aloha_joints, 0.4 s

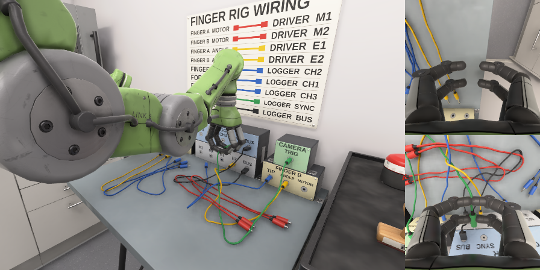R joints -14 16 46 52 119 149 46, 574 -80 116, 0 -1 -100, 7 100 -1, 0, tips 18 -7 129, 18 5 129, -18 12 128, -18 -10 128. L joints 16 -17 64 62 125 141 18, 465 310 60, 0 0 -100, 1 100 0, 21, tips 18 18 131, 18 -19 130, -18 -18 131, -18 18 131. Torso joints 726. Base. Camera 86 -402 370, 73 61 -32, 65 -76 1
[0.285, -0.291, 1.120, 1.083, 2.179, 2.467, 0.319, 0.17, 0.018, 0.018, 0.131, 0.018, -0.019, 0.130, -0.018, -0.018, 0.131, -0.018, 0.018, 0.131, -0.238, 0.278, 0.795, 0.901, 2.073, 2.597, 0.811, 0.00, 0.018, -0.007, 0.129, 0.018, 0.005, 0.129, -0.018, 0.012, 0.128, -0.018, -0.010, 0.128, 0.726, 0.000, 0.000, 0.000]

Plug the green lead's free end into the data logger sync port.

[0.285, -0.305, 1.158, 1.060, 2.179, 2.468, 0.318, 0.17, 0.018, 0.018, 0.131, 0.018, -0.018, 0.130, -0.018, -0.018, 0.131, -0.018, 0.018, 0.131, -0.259, 0.481, 0.627, 0.764, 2.235, 2.386, 0.942, 0.00, 0.018, 0.009, 0.118, 0.018, -0.020, 0.109, -0.018, -0.012, 0.113, -0.018, 0.014, 0.112, 0.722, 0.000, 0.000, 0.000]
